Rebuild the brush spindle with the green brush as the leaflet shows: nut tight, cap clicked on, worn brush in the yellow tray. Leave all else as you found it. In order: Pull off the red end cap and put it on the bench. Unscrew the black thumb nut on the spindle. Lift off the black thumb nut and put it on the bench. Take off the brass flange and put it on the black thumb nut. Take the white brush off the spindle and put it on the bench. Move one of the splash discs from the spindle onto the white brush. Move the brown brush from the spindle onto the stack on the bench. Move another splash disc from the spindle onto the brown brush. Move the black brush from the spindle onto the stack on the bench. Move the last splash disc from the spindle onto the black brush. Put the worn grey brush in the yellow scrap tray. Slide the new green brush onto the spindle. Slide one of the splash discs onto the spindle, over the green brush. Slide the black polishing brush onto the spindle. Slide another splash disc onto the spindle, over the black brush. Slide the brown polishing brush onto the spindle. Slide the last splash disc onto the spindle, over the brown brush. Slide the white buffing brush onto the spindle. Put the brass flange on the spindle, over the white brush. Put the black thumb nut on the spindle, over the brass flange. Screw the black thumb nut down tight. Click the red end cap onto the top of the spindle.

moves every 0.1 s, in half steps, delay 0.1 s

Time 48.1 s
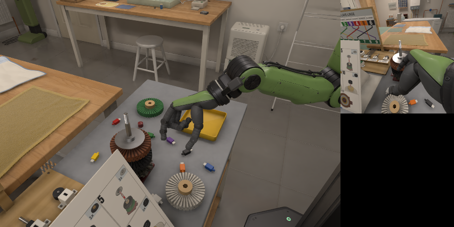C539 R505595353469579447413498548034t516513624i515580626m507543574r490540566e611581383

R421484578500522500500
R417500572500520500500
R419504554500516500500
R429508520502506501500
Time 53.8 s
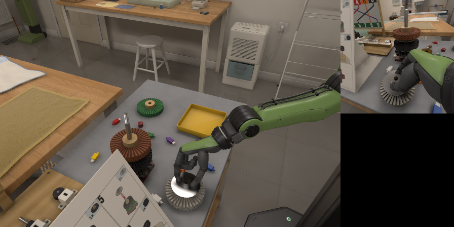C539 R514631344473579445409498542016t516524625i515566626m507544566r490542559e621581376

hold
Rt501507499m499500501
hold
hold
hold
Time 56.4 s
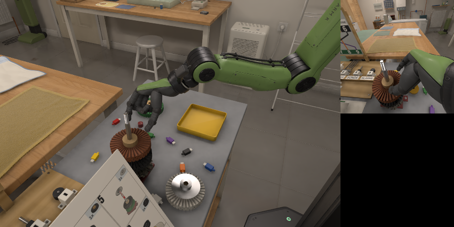C539 R482598366462579452420498560034t515513625i515581626m506543574r490541565e592577392

R475530470500492500500
R487532483
R496526494
R500516500
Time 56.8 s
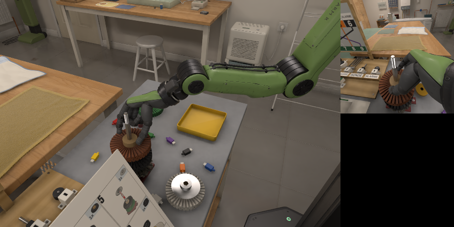C539 R477604361464579451417498556034t515513625i515581626m506543574r490541565e588576386

hold
hold
hold
R500502500t500505500i500495500
hold
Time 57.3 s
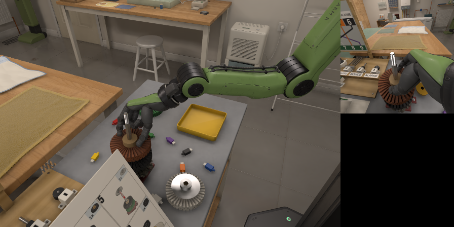C539 R477605361464579451417498556032t515514625i515580626m506543574r490541565e588576386

R500502500t500505500i500494500
Rt500505500i500493500
Ri500493500
Rt499505499i500493499
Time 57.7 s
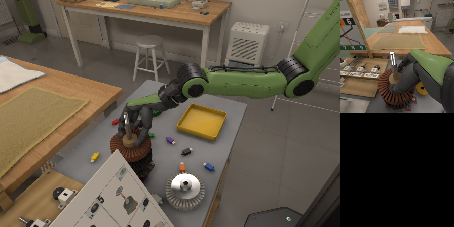C539 R477606361464579451417498556023t516519625i515572626m506543574r490541565e588576386

Rt499502499i500497499
Rt500506499i501492499m500500499
Rt500511498i501488498m500500497r500500497
Rt501515497i502486496
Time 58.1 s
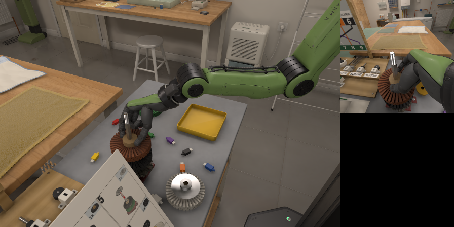C539 R477606361464579451417498556021t515520624i515570626m506543573r490541565e588576386

Rt500512498i501488497m500500497
Rt500508499i500493498m500500497r500500497
Rt500506499i500494499m500500497
R500498500m500500497r500501497
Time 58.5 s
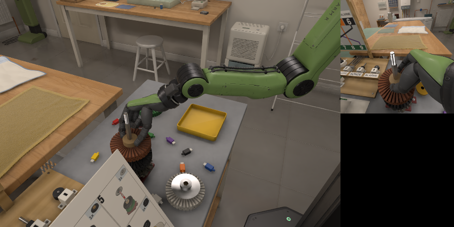C539 R477606361464579451417498556021t515520624i515570625m506543570r490541561e588576386

R500494500m500500497
R500482500m500501498
R500466500
R500444500
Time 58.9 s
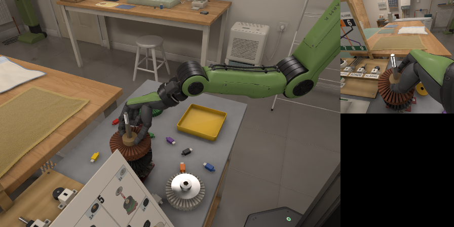C539 R477602361464579451417498556022t515520624i515570626m506544566r490542559e587576386

R502424501499502502500
R502412501t501508499i501492499r500500499
R501408498500502500500t501509498i502491498m500500499r500501498
R501408498501502498500t501511498i502489497m500500498
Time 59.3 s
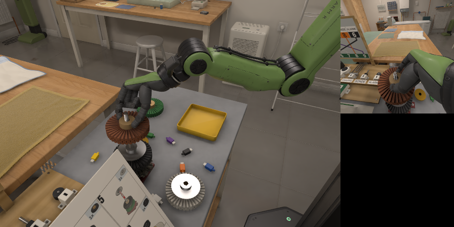C539 R477587361463579451418497558022t515520624i515570626m506544566r490542559e585575386

R501416498500502500500t501512498i502488497m500501497r500501498
R503432497500502500500t501513498i501487497
R508448494t501514497
R526468486500496500500
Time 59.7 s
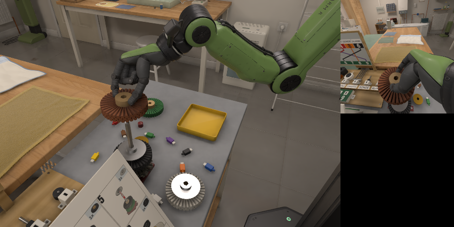C539 R478570361462579452419497559022t515521624i515569625m506545563r489543556e578572386

R549488475500492500500
R577512464500486500500
R594530455500482500500
R598546452498482499500
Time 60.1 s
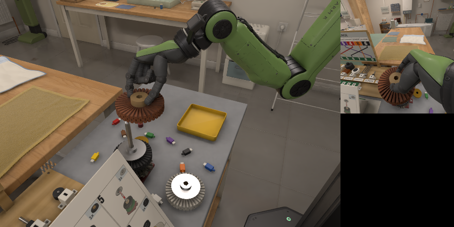C539 R490570355466579450415497553021t516521624i515570625m506545563r489543556e584575383

R590558456498484499500
R572574464501486498500
R552586472501490498500
R537592479500494500500
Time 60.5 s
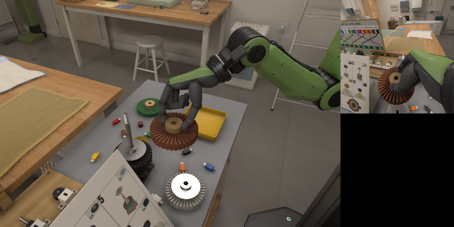C539 R508584347472579446410497543021t516521624i515570625m506545563r489543556e606580377

R526594486
R519590490
R511586493500500500500
R508582496
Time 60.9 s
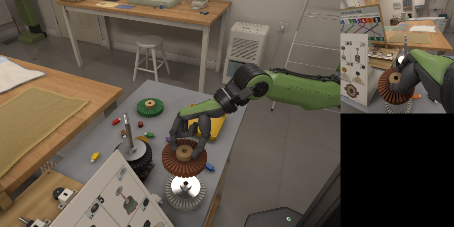C539 R513603344473579445409497541021t516521624i515570625m506545563r489543556e619581376

R505578498
R504572499
R502564501
R499544502
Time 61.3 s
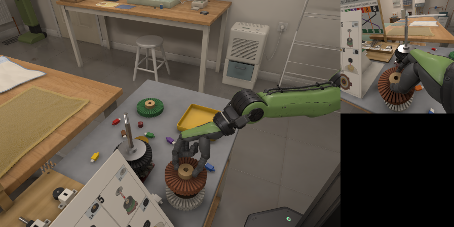C539 R514621344473579445409497541021t516521624i515570625m506545563r489543556e622580376

R499526502
R499510502
hold
hold
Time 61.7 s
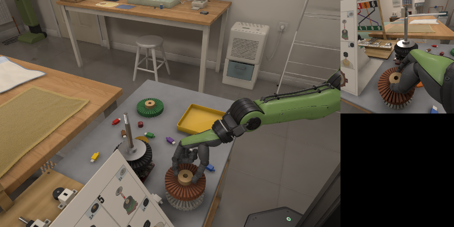C539 R514624344473579445409497542021t516521624i515570625m506545563r489543556e622580376

Rt500510499i501490498
R500498500t500503500i500496500
Rt500499500i500501500
R500494500t500498500i500502500
R500484500t500497500i500503500
R499472502t500496500i500504500
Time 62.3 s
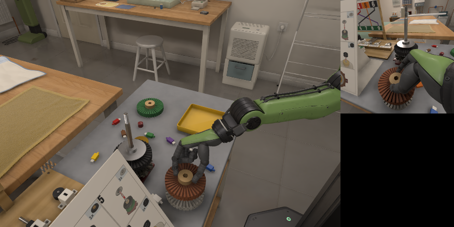C539 R514624344473579446409497542024t515519624i514572626m506545563r489543556e622580376

R492456510500502500500t500494500i500508500m500499505r500498504
R479446522500504500500t500496500i501507500m500498507r500497506
R457446544500510500500m500498507r501498507
R436454566500516500500m500500506r500499505
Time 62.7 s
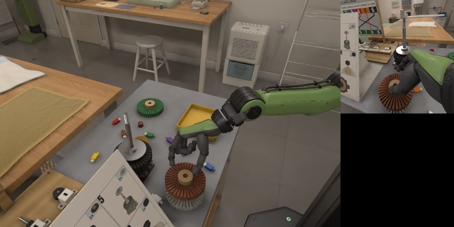C539 R512615346472579446410497543033t515514625i514579626m506544567r490541560e620581378

R421462580500520500500m500500504r500500504
R415470584500520500500
R417476572500518500500m500500502
R421484550500514500500m500500501
